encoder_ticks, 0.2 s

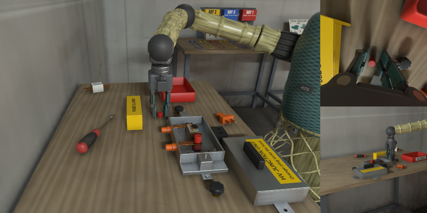R joints 108 40 72 98 -77 -82 -17, 780 -160 21, 0 1 -100, -95 32 0, 33. Torso joints 494. Base. Camera 1116 522 409, -40 -80 -44, -90 44 2
3277,2501,2865,3158,1173,1118,1857,33,494,0,0,2048

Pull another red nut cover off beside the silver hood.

3295,2496,2867,3153,1189,1105,1856,36,494,0,0,2048
